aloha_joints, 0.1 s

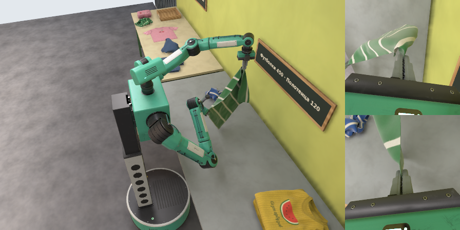R joints 41 9 -58 132 18 -112 48, 450 41 1105, 56 27 -78, 43 -90 0, 2. L joints 114 15 -105 45 112 -100 106, 765 179 1333, 1 0 -100, 97 -22 1, 2. Torso joints 760. Base. Camera -21 -1189 2297, 13 73 -68, 97 -23 -6
[1.983, 0.269, -1.831, 0.792, 1.950, -1.739, 1.851, 0.02, 0.708, 0.152, -1.018, 2.302, 0.308, -1.954, 0.837, 0.02, 0.760, 0.000, 0.000, 0.000]

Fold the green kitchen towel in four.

[1.960, 0.270, -1.849, 0.789, 1.950, -1.709, 1.989, 0.00, 0.850, 0.177, -1.049, 2.307, 0.522, -2.015, 0.988, 0.00, 0.760, 0.000, 0.000, 0.000]
